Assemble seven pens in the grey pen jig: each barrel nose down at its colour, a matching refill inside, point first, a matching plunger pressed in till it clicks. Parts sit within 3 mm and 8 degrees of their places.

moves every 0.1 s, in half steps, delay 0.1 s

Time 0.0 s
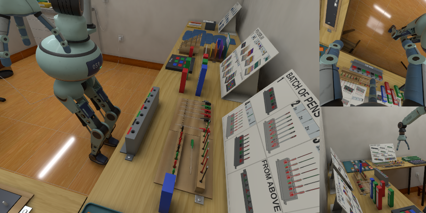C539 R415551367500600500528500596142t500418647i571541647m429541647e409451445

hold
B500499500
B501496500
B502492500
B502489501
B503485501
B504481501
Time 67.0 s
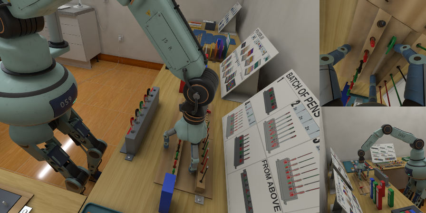C539 R527619338500600500595500468112t500436646i556531647m445532647e468498364

R510502533
R510502535500502500500
R510502535500502500500i502504499m502499500
R510502535
R511500537500502500500i503505499
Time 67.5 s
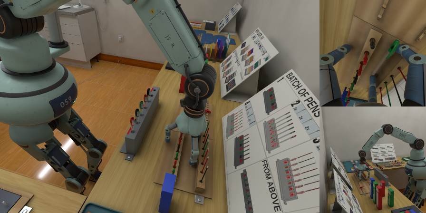C539 R529620346500600500594500466111t500436646i553529647m443532647e469497368

R511500537500504500500m503499500
R509500537i501500500
R509500539500504502500
R511500540
R511500540502504500500m500500501
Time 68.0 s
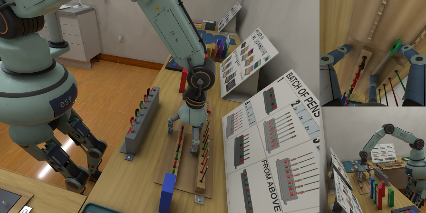C539 R532620356500600499593500464112t500436646i556533646m445532646e471497374

R511500540502504500500i499499500
R511500540500504500500
R511502539500504500500m501500500
R510502541500504500500
R509502539502504500500
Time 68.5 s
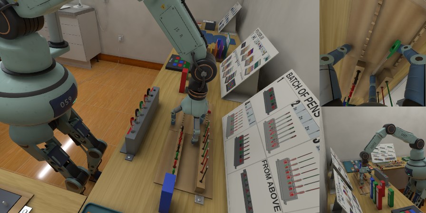C539 R535620367500600500592500460113t500436646i556532646m444532647e472497380

R508500535
R505500519m502499500
R502500508500500500500m503499500
R500498500
R500492498
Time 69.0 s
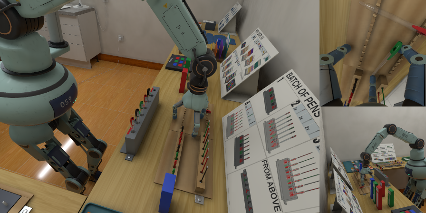C539 R537620374500600500591500458113t500436646i555532646m444532646e473497383

R499482496
R499476496m499500500
R500472498
R500472500t500506500i493496500m506496500
R500478502500496500500t500512500i488493500m511493500
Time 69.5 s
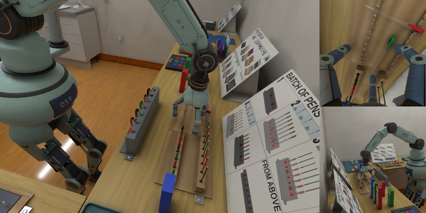C539 R536615373500600500591500458112t500436646i555532646m445532646e471494383

R501488504500492500500m511494500
R503492505500490500500t500508500i489493500m511494500
R506492507500490500500t500504500i489493497m511494497
R506492507500490500500t500504500i489494494m511494494
R507494504500490500500t500505500i488493489m510494491
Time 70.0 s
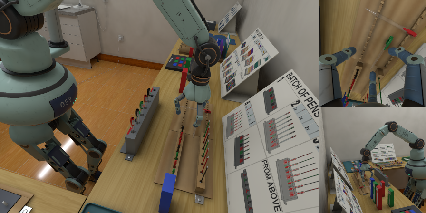C539 R537611375500600500594500465081t500449646i541523646m459524646e470492384

R508498500t500511495i489494489m511493489
R510502500t500512492i490494492m510494491
R510502498t500512490i491495496m509495495
R510504498t500513490i494497499m508495498
R510504498i495497500m505497500
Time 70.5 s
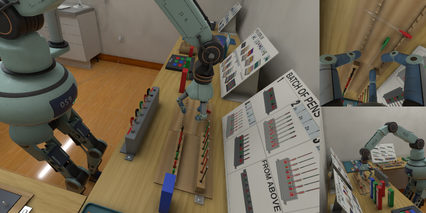C539 R539610375500600500595500469046t500463639i524514633m475514633e471493384

R512504497t500508496i496498500m504498500
R510502498t500505499
R509504496t500505500
R509504496t500504500
R510504498
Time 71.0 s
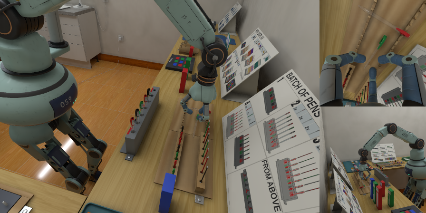C539 R542611374500600500595500469029t500475633i518511633m481511633e473496384

R512502497t500504499i497498498m504498498
R510502498t500500499i499499499m501499499
Rt500502499i496498498m504498498
Rt500500501i502501501m499501501
hold
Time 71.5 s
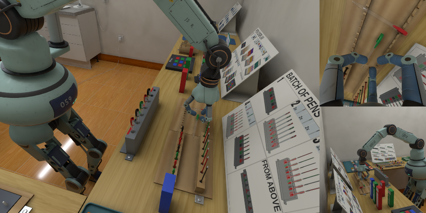C539 R545612374500600500595500469023t500479632i516509631m484509631e474499384

hold
hold
hold
Rm499500500
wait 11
R500518502
R502534501
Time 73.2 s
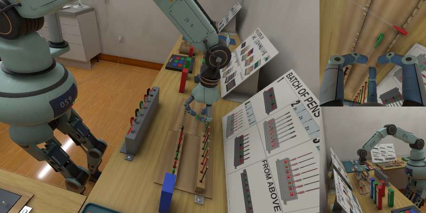C539 R544612374500600500595500469026t500479633i518511632m482511632e474499384

R502538501
R502534501
R500530500
R500524500
R500520500
